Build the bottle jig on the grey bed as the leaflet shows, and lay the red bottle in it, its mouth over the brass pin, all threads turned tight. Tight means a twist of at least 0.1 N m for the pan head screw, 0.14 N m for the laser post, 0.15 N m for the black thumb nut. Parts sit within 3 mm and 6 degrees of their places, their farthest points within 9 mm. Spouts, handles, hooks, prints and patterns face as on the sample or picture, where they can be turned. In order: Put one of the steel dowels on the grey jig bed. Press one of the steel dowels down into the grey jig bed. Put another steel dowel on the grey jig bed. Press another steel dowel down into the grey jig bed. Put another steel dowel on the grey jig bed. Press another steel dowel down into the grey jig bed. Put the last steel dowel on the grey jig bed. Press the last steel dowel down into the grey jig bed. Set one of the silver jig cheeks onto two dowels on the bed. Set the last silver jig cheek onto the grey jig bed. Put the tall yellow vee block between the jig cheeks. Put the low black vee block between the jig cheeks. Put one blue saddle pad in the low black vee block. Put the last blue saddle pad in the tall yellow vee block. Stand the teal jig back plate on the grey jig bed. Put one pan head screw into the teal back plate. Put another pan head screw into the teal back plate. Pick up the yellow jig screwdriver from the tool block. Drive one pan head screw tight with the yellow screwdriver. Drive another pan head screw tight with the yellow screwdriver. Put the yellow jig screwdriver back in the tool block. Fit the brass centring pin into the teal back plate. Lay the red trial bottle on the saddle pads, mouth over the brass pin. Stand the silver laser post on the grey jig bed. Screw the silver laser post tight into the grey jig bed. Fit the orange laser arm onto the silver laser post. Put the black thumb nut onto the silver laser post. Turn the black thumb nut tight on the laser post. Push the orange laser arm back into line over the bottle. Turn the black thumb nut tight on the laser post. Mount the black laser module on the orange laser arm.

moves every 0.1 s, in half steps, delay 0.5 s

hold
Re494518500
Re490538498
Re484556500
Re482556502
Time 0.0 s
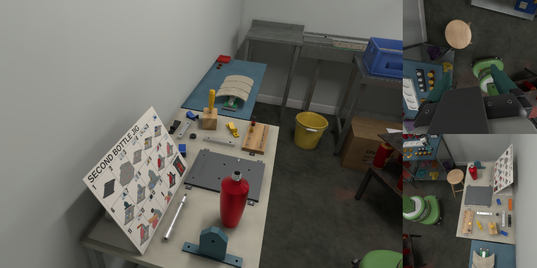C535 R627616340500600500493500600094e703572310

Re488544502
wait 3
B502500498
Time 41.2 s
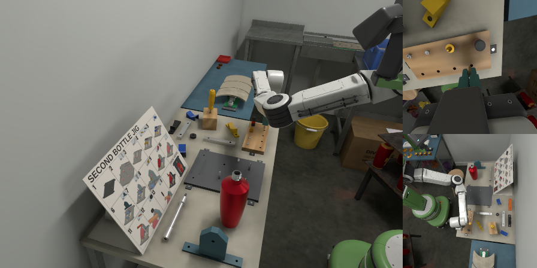C535 R587683538500600500530500595006e573619457

R426502412e504486420
R426500412e508486424
R426500412e512486430
R424500414e514486436
R426502414e513486442
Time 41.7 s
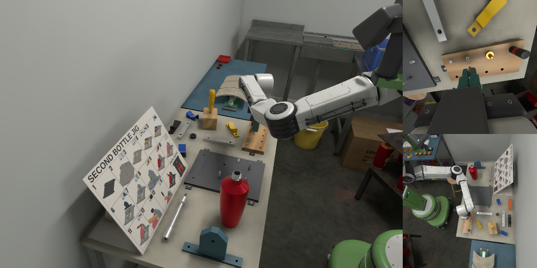C535 R570681518500600500530500595006e570616435

R426502414e513486446
R430504418e513488454
R448516437e511498472
R469528461
R488528486
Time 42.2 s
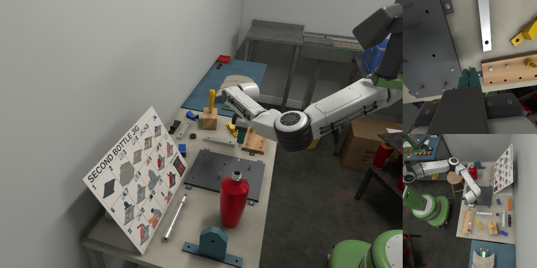C535 R550681495500600500530500595006e573612416

R496518496
R500510500
R500504500
hold
hold
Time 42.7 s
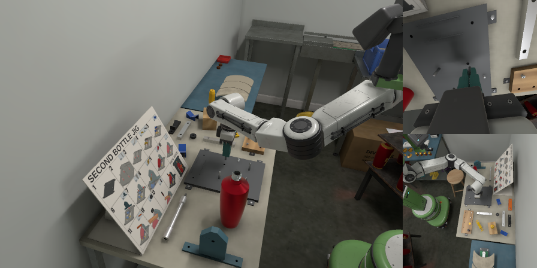C535 R535685477501600500530500595006e576611407

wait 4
R502504500
R502508500
R500514500
R500518500
R502520500
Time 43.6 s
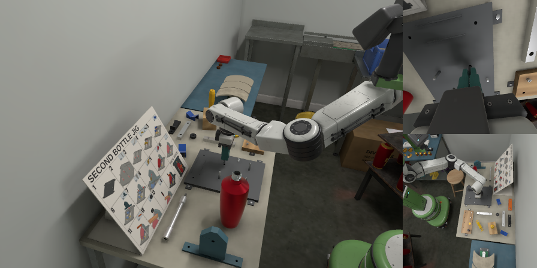C535 R535688476500600500530500595006e576612407

R502522500
R502522498
hold
hold
R500510500
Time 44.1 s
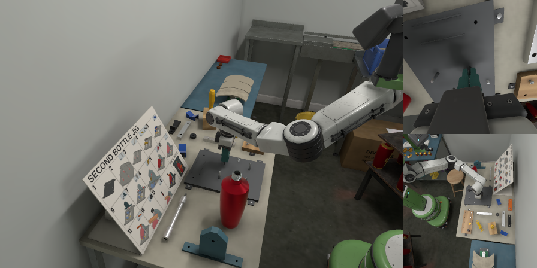C535 R535690476500600500530500595006e577614408

R500502500500500500510
R500502500500500500508
hold
hold
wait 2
R500494500
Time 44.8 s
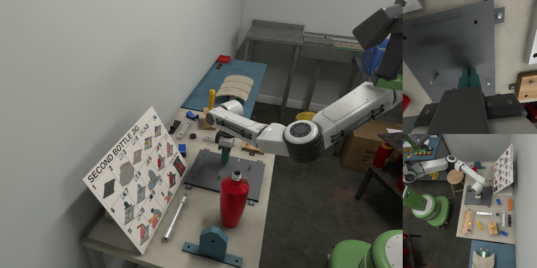C535 R535691476500600500530500595006e577614408

R500480500
R500466498e494480492
R498466494e494478490
R498474492
R498486494
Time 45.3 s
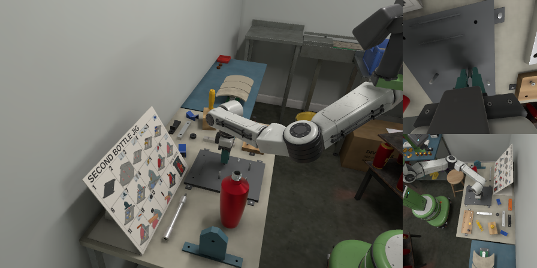C535 R535691476500600500530500595014e577615408

hold
hold
R500500500500500500486
hold
hold
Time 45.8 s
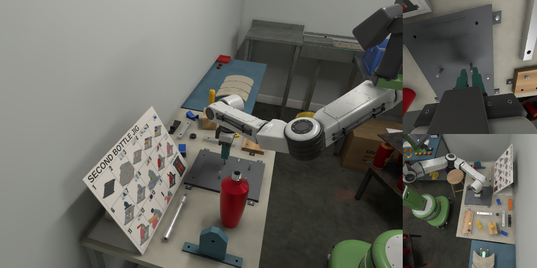C535 R534684475500600500530500595014e576611406

hold
hold
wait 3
R500506500
R500516500
R502524500
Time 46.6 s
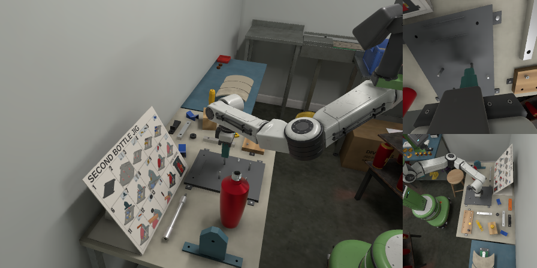C535 R534684475500600500530500595000e576611405

R502522500
R502526498
R502534498
R504534498
R504532498
hold
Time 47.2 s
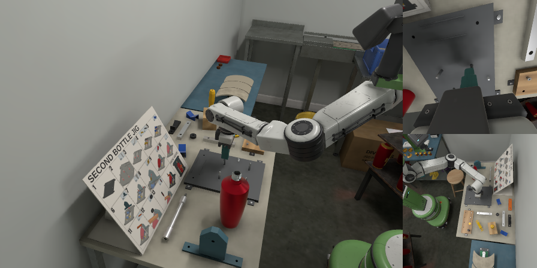C535 R534686475500600500530500595000e577612406

hold
R504508500
R504486506498500500536
R501476536e481484526
R496474568e469482555
R494488592e466490579
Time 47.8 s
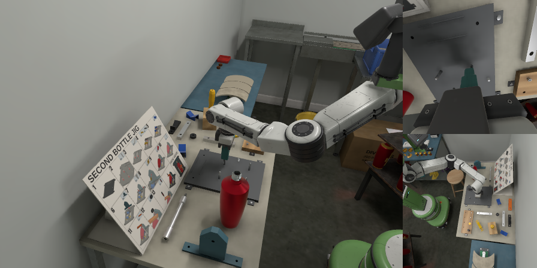C535 R534687475500600501530499595000e577613406

R493498600500498500500e470498591
R493504604
R493506606
R495510602500500500500
R496514592
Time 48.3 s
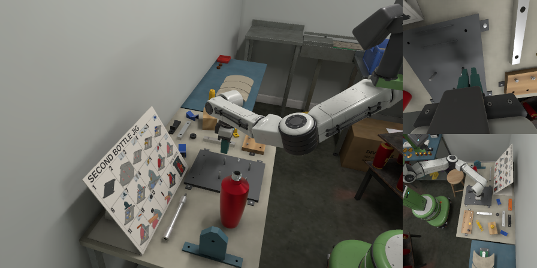C535 R534683485500600500530500595013e574611411

R496524560
R497530530
R498524508e502504514
R500514502
R500506500
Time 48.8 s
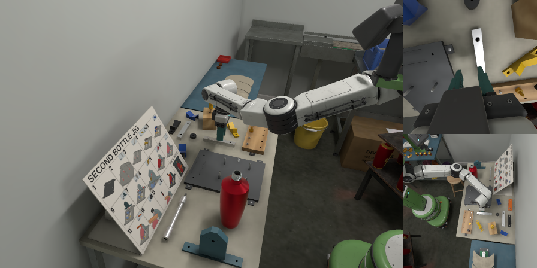C535 R532685512501600500529500596036e568611437

R502506500
hold
hold
hold
hold
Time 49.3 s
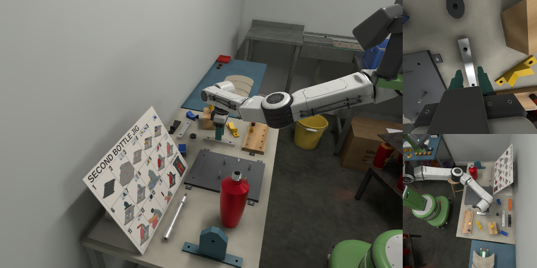C535 R532691518500600500529500596036e568612447

hold
R500514498
R500528498
R500534498
R500528500
R500518498
R500506500
hold
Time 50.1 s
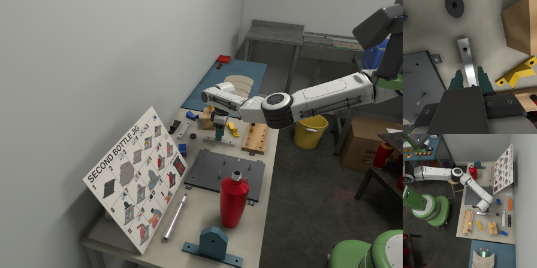C535 R532692518500600500529500596036e569613447

R500500500500498500464
hold
R500498500500500500500
hold
hold
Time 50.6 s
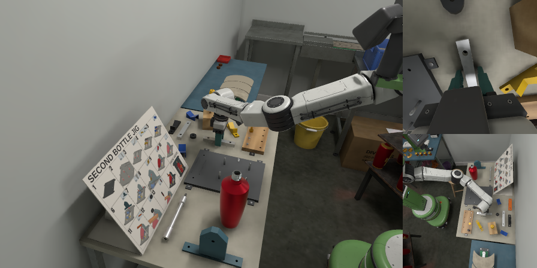C535 R532698517500600500529500596036e570616448

hold
hold
hold
R502474498
R504450490
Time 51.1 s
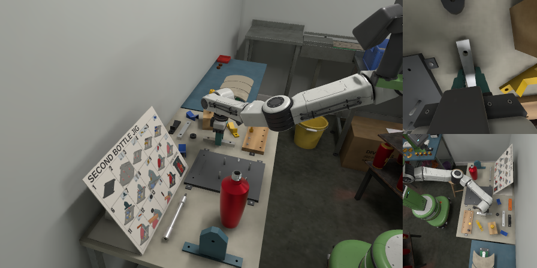C535 R532698518500600500529500596022e570616448

R513444462
R524456433e496484414
R530466409e503486394
R533470399
R537472395
R537470397
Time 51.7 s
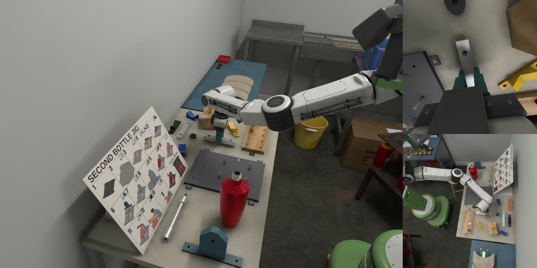C535 R532693517500600500529500596021e569614446

R537472397498502498500e535488395
R533478401e536484405
R524496425e532494431
R515516456500500500500e525506461
R508522482
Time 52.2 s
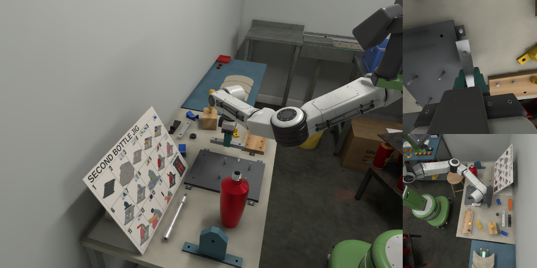C535 R539684494500600500529500596021e572612419

R502516494
R500510498
R500504500
R500500500
hold
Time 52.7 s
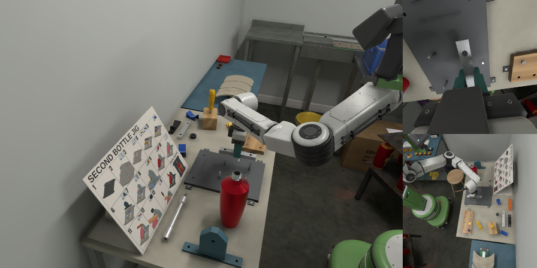C535 R547682473500600500530500595021e580611399

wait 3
R502510500
R502520500500500498500
R502524500
R504524500
R504526498
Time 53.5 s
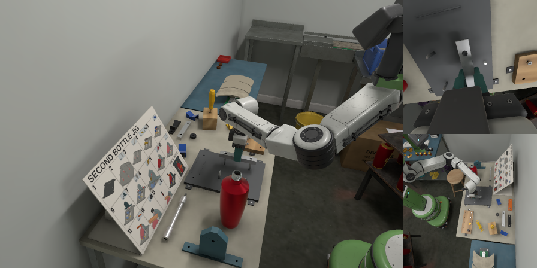C535 R547684472500600500530500595021e581612398

R504530496
R504532496
R504532498
R506532498
R506530498
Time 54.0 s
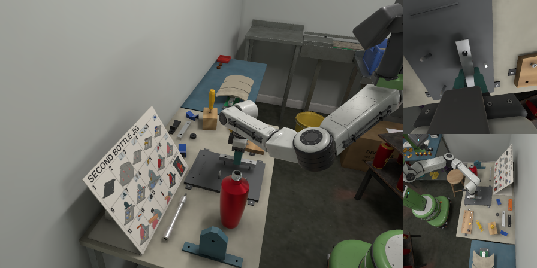C535 R547689472501600500530500595022e582614399

R506520498e500504502
hold
hold
hold
R502508498
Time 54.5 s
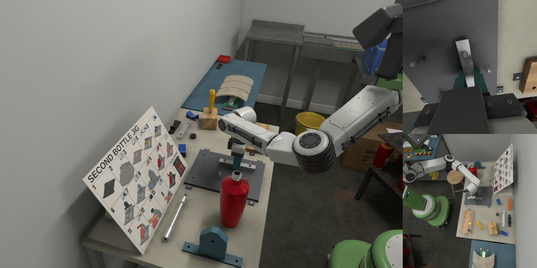C535 R547695472501600500530500596022e583618400

R498502500498502498515
R498500500
R498500500
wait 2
R500498500500500498500
R500498500
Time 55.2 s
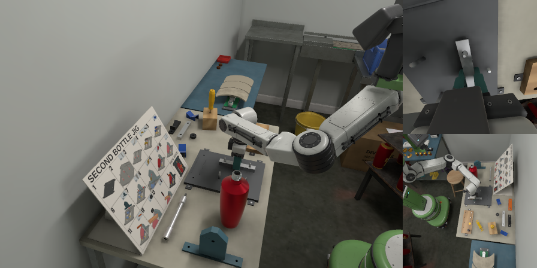C535 R547695472500600500530500595021e583617400

hold
hold
R500472500
R500444500
R500430500
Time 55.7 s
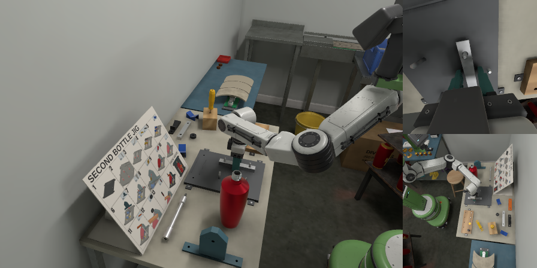C535 R547695472501600500530500595036e582617400

R500436500
R500460500e492476494
hold
hold
hold
hold
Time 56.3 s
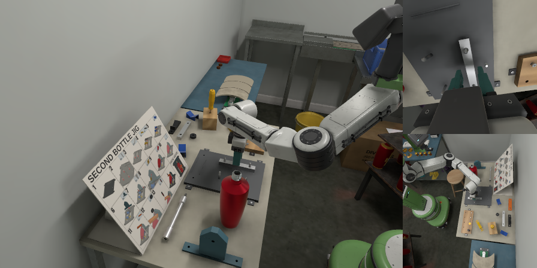C535 R547686472501600500530500595036e581613399

B502498500
B506493500
B513487500
B520480499
B525474499
B530469500
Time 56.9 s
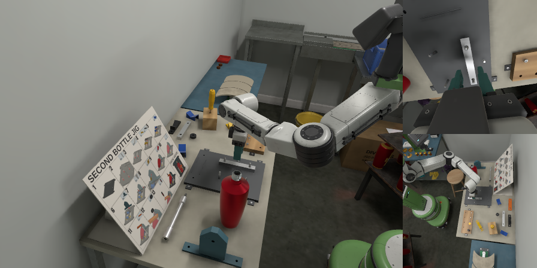C535 R547681472501600500530500595036e580610398

B533466500
R500500500 B535464500
B535463499
B534464499
B531467500
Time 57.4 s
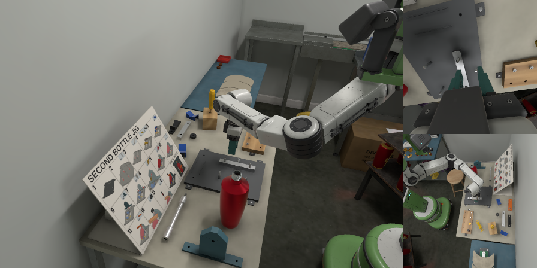C535 R541681483501600500530500595036e575610409

B528471500
B523477499
B517483499
B510490500
hold
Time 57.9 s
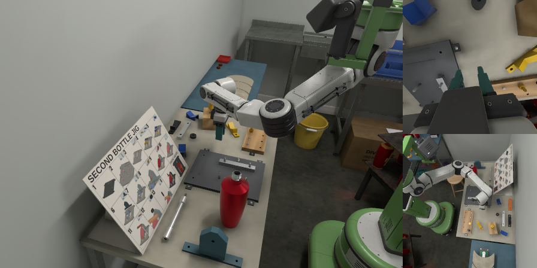C535 R530681508501600500531500595036e563610433

hold
hold
hold
R492496504500488500500
R484490510500476500500
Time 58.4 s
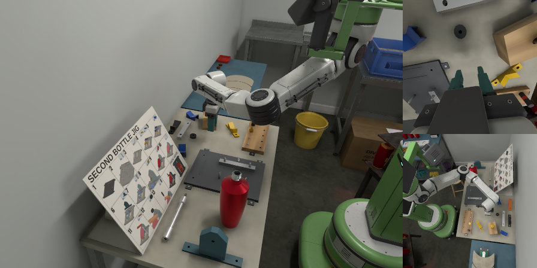C535 R522681522501600500531500595036e555610448

R478488513500468500500
R474486515500464500500
R472486515500462500500
R472486517500462500500
R472488515500462502500e485494522
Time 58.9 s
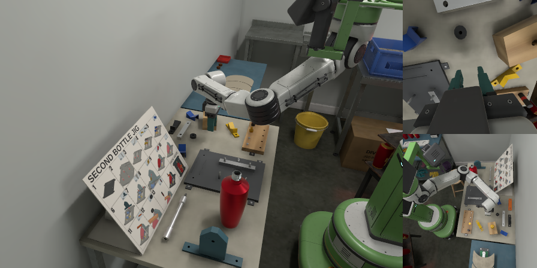C535 R522681522501600500528500596036e555610448

R470490515500460502500
R470494515500460500500
R470496517500462500500
R470498517500462500500
R470498517500462502500
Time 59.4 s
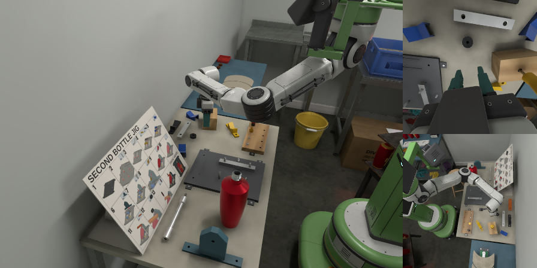C535 R515678526501600500496500600036e553611453

R470502517500462502500
R470502517500460500500e489496530
R472506517500460500500
R472508515500462502500
R476516513500462502500
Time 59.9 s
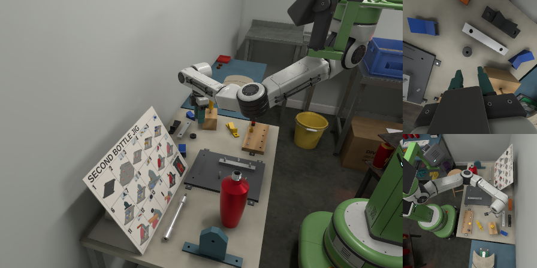C535 R507676531501600500461500592036e549611460

R476518513500462500500
R476520513500462500500
R476522513500462502500
R476522513500462502500
R478524511500464500500
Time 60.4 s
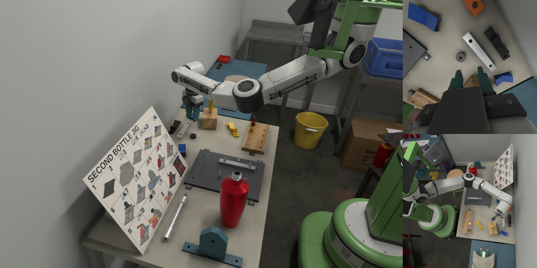C535 R499677535500600500431500572036e547611468

R484530510500472500500e497504526
R492538506500484502500
R496530502500494502500
R498518500500498500500
R500508500
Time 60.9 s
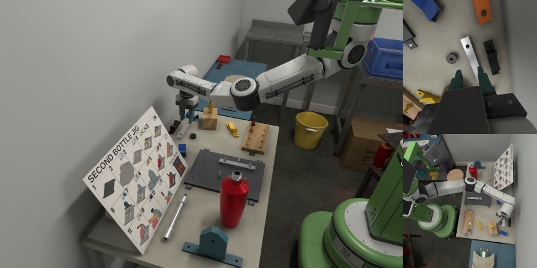C535 R492683538500600500410500544036e546614477

R502506500
hold
R500500500
hold
hold
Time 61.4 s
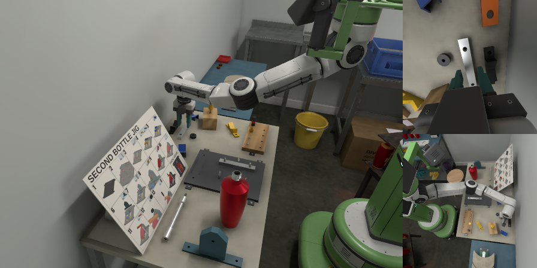C535 R490690540500600500405500530036e546616481

hold
R502514500
R502528500
R502534500
R500528500
R502516498
R502506500
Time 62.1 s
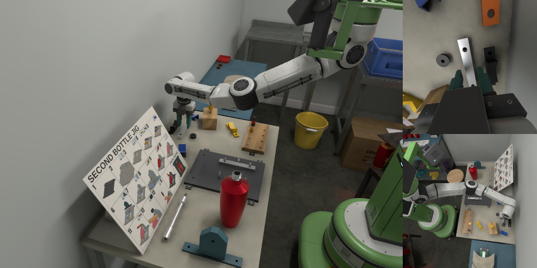C535 R490691540500600500405500531036e546616482

hold
R500500500500500500464
hold
R500498500
hold
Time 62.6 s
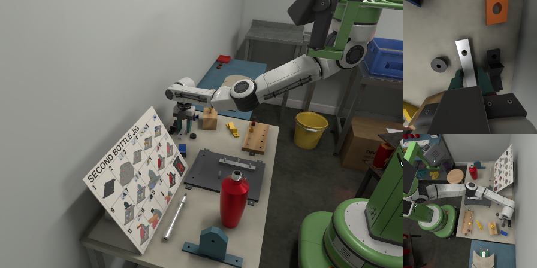C535 R490698540500600500405500531036e548619484

hold
hold
hold
hold
hold
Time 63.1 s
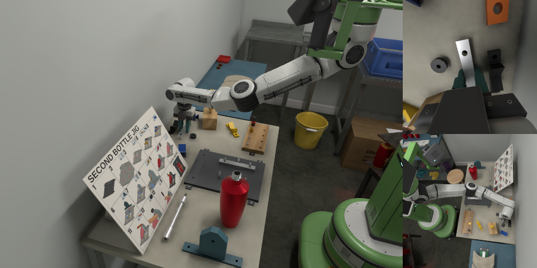C535 R490698540500600500405500531022e548619484

hold
hold
R500496500
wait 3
R502474498
R504448494500504500500
R513436476500514500500e497476448
R525438457500524500500e504478428
R534440441500532500500e512482414
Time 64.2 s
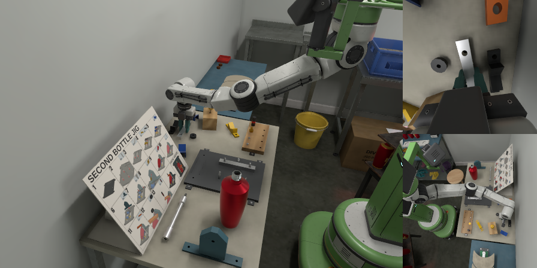C535 R490698540500600500405500531021e548619484

R538442435500538500500e516484414
R538442433500540498500e520480416
R538444431500540498500e522478421
R540450429500538498500e528478421
R542458427500538498500
